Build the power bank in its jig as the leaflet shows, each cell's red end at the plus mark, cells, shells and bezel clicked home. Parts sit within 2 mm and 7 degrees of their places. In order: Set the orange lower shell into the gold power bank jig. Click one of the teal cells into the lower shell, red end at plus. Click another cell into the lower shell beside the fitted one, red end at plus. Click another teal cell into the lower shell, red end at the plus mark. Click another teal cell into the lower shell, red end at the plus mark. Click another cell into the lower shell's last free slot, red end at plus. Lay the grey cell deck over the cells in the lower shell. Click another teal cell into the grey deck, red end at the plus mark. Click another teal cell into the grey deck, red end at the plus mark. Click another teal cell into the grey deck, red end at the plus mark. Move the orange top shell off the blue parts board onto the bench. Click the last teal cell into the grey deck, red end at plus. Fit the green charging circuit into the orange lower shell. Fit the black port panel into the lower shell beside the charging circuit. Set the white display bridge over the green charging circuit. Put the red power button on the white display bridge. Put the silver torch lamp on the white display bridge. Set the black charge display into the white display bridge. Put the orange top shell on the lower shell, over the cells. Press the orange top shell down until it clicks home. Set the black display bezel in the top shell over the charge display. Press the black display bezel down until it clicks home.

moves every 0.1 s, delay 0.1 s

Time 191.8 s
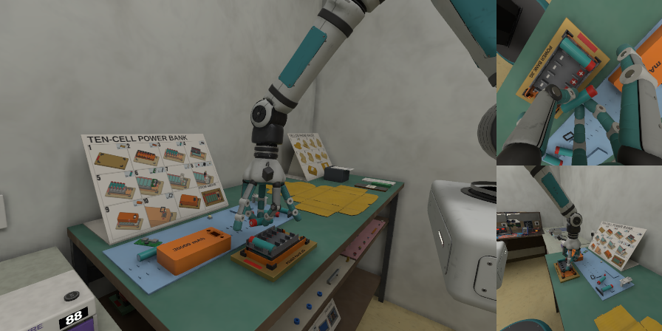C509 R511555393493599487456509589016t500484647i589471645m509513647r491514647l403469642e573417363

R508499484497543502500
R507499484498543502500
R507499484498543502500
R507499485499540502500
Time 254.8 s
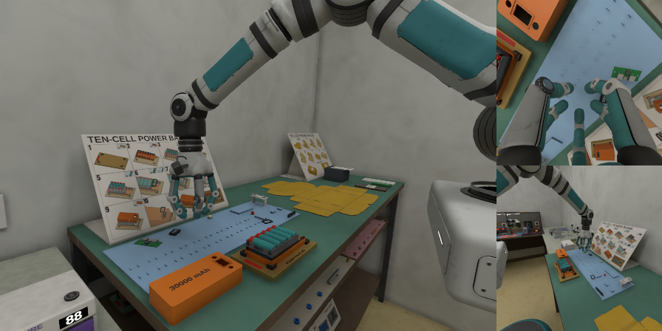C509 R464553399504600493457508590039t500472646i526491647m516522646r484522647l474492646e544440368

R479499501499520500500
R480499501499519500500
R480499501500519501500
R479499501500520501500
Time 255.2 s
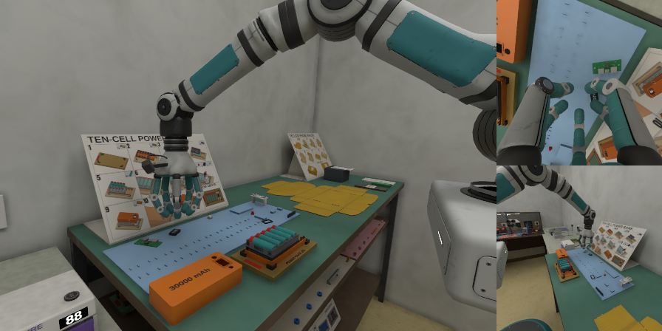C509 R455553399502600491481509598039t500472646i527491647m516522646r484522647l474492646e539446369

R479499501499520500500
R480502501499520500500
R481506501499518501500
R485511501500515501500
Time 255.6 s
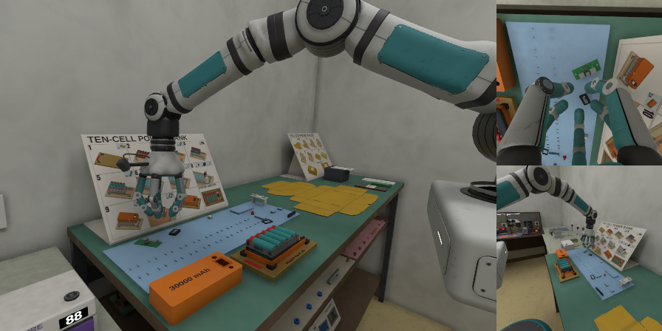C509 R446554400500599490510510599039t500472646i527491647m516522646r484522647l474492646e534454370

R489514501500511500500
R494514500500507500500
R497514500500504501500
R499511500
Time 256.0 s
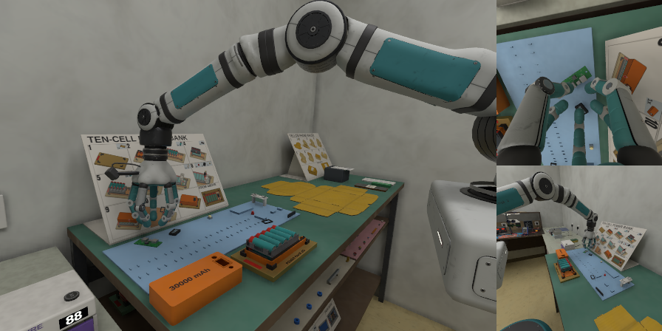C509 R442562400498599490522510597039t500472646i527491647m516522646r484522647l474492646e531460371

R500509501
R501506501
R502504500
hold
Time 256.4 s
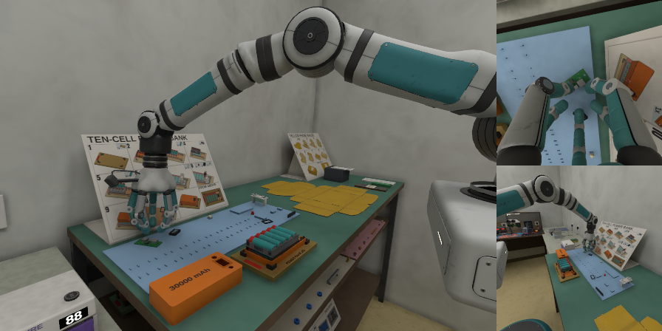C509 R442564400498599490522510597039t500472646i527491647m516522646r484522647l474492646e531461371

hold
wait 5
R501504500
R501510500
R501511500
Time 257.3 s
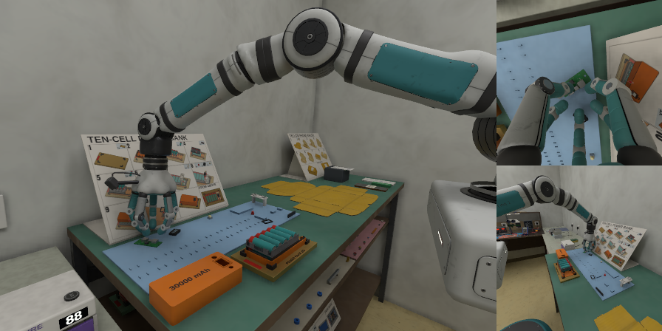C509 R442567400498599490522510597039t500472646i527491647m516522646r484522647l474492646e530463371

R500507500
R501503500
hold
hold
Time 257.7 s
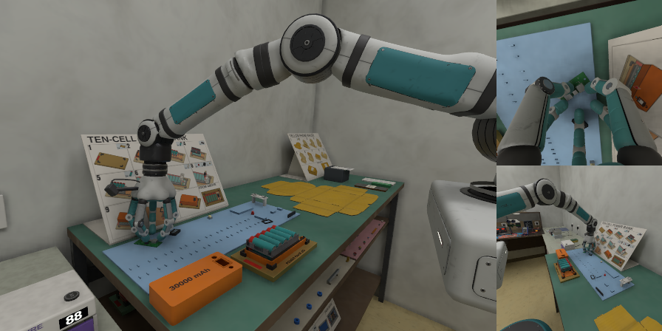C509 R442569400498599490522510597039t500472646i527491647m516522646r484522647l474492646e530464371

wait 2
Rt500501500i498500500m499499500r502498499l501500500
Rt500505500i495501500m497496500r503495499l504501500
hold
Rt500505500i495502500m497496500r502497500l504501500
Rt500501500i499501500m499499500r500501500l500500501
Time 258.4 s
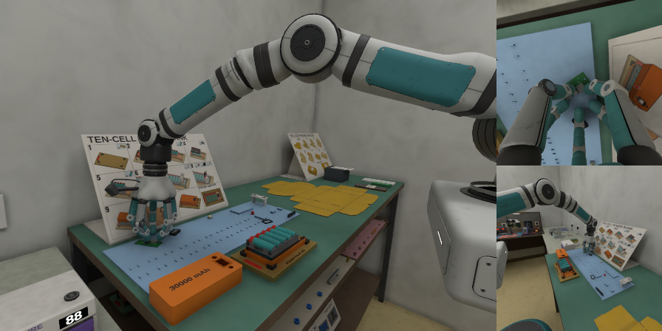C509 R442569400498599490522510597029t500477646i523492647m514519647r487518646l476492647e530464371

Rt500502499i495502497m498497498r502497498l505502498
Rt500504497i491503495m495494496r505494496l509503495
Rr505493496
hold
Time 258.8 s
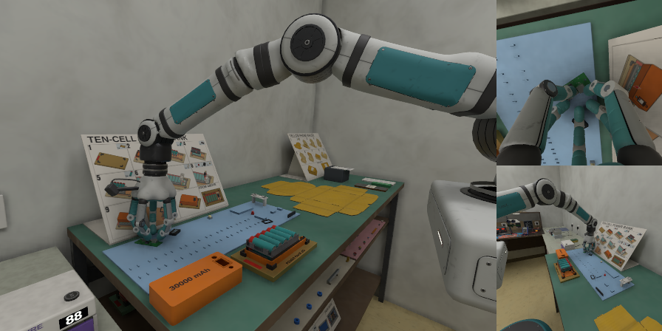C509 R442569400498599490522510597017t500481644i523494646m509513643r491512643l476494646e530464371

Rm499498499r501498499l509501496
hold
hold
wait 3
R501489500
